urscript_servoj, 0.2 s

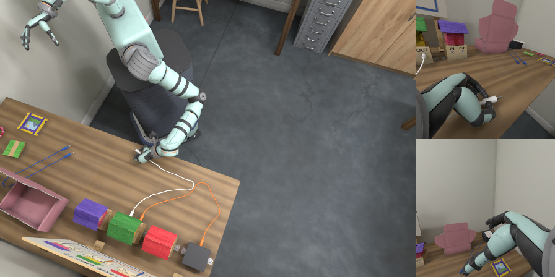R joints 131 58 -71 137 -142 78 -59, 354 69 442, 20 75 -63, 96 -4 26, 81, tips 13 -10 103, 18 89 104, 3 90 105. L joints -32 21 48 117 116 -84 31, 232 449 39, 28 -72 -64, -89 -44 11, 3, tips 14 -26 90, 15 -45 92, 5 -38 53. Torso joints 223. Base. Camera 134 970 1210, -18 -34 -92, -89 46 0
servoj([2.2882, 1.0106, -1.2455, 2.3855, -2.4831, 1.3647, -1.0217]) # right
rq_move(0) # right
set_thumb([0.013, -0.010, 0.103]) # right
set_index([0.018, 0.089, 0.104]) # right
set_middle([0.003, 0.090, 0.105]) # right
servoj([-0.5539, 0.3679, 0.8364, 2.0452, 2.0161, -1.4574, 0.5433]) # left
rq_move(246) # left
set_thumb([0.014, -0.026, 0.090]) # left
set_index([0.015, -0.045, 0.092]) # left
set_middle([0.005, -0.038, 0.053]) # left
set_torso([0.223])
set_base([0.000, 0.000, 0.0000])

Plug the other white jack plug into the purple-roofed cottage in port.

servoj([2.2870, 1.0105, -1.2463, 2.3855, -2.4843, 1.3640, -1.0214]) # right
servoj([-0.5523, 0.3677, 0.8350, 2.0437, 2.0145, -1.4572, 0.5424]) # left
rq_move(255) # left
set_thumb([0.015, -0.032, 0.087]) # left
set_index([0.017, -0.037, 0.087]) # left
set_middle([0.005, -0.037, 0.053]) # left
set_base([0.000, 0.000, 0.0001])
